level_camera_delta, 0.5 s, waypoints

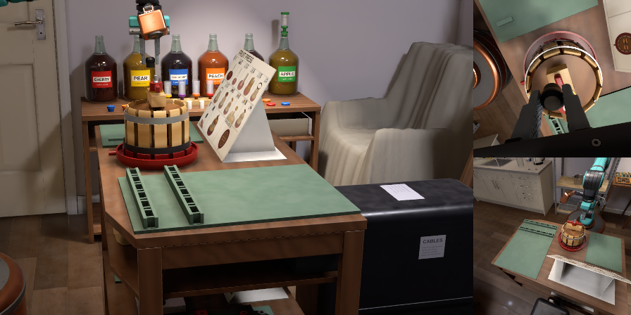R -240 315 1919, 0 100 0, 99 0 11, 26. Camera 594, 0 30 95, 100 -1 0

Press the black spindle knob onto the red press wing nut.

R521497451500506500474
